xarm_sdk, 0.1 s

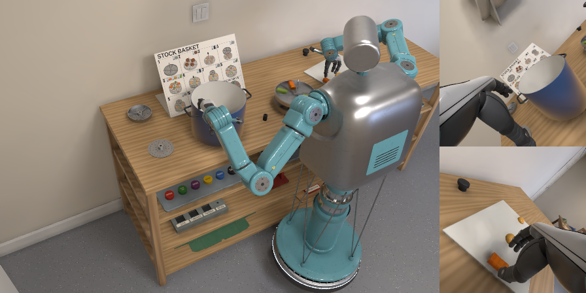R 503 -321 912, 0 1 -100, 20 -98 -1, 48, tips 15 15 125, 22 78 126, 4 79 126. L 292 520 1092, 34 -6 -94, -92 16 -34, 96, tips 15 12 123, 21 -106 124, 4 -106 125. Base. Camera -748 1096 2128, 61 -37 -70, -50 -87 3
right.set_servo_cartesian([503.3, -321.4, 912.1, -179.4, 0.1, 11.8])
right.set_gripper_position(426)
right.move_thumb(15.3, 15.4, 124.6)
right.move_index(21.6, 78.4, 125.6)
right.move_middle(3.8, 78.6, 125.7)
left.set_servo_cartesian([292.3, 519.7, 1092.4, -159.9, -0.1, -100.0])
left.set_gripper_position(850)
left.move_thumb(15.1, 12.0, 123.1)
left.move_index(21.2, -105.6, 124.2)
left.move_middle(4.1, -106.2, 125.3)
base.move(0.0, 0.0, 0.0)

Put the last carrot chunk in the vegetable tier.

right.set_servo_cartesian([503.4, -321.6, 894.1, -179.9, 0.0, 11.8])
right.set_gripper_position(427)
right.move_thumb(15.4, 15.2, 124.6)
left.set_servo_cartesian([292.4, 520.2, 1092.1, -159.9, -0.1, -100.0])
base.move(-0.2, -0.3, 0.0)
